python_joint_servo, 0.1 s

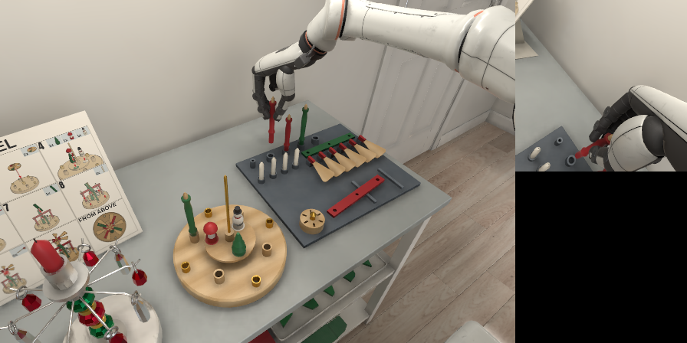R joints 7 25 75 7 57 -53, 769 -11 182, 0 0 -100, 94 35 0, 5, tips 21 52 176, 33 77 178, 9 80 178, -14 60 80, -31 59 73. Torso joints 395. Base. Camera 188 417 644, 61 -40 -68, -55 -84 1
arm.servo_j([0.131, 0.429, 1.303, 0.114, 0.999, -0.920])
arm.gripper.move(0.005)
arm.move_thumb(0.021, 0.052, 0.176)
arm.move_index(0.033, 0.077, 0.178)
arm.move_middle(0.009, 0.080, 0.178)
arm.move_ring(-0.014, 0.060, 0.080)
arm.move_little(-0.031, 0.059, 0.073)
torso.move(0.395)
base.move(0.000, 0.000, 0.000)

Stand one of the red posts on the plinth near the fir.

arm.servo_j([0.112, 0.354, 1.349, 0.107, 1.042, -0.949])
arm.gripper.move(0.000)
arm.move_thumb(0.021, 0.060, 0.174)
arm.move_index(0.033, 0.075, 0.178)
arm.move_middle(0.009, 0.075, 0.176)
arm.move_ring(-0.014, 0.061, 0.079)
arm.move_little(-0.030, 0.059, 0.073)
